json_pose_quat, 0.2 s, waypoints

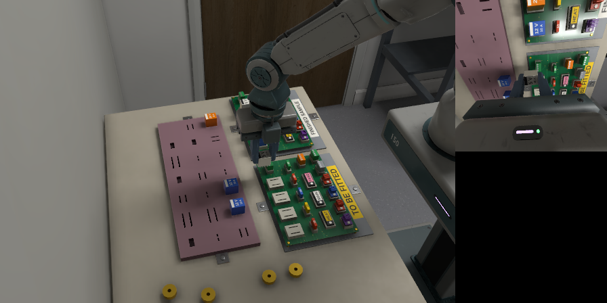R 497 -49 64, 0 1 -100, -100 0 0, 27. Base. Camera 711 566 730, -15 -69 -71, -98 22 0
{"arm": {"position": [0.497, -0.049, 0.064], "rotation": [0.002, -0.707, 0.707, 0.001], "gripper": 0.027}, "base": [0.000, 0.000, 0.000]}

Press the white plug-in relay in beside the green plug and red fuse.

{"arm": {"position": [0.481, -0.018, 0.062], "rotation": [0.002, -0.707, 0.707, 0.004], "gripper": 0.000}}
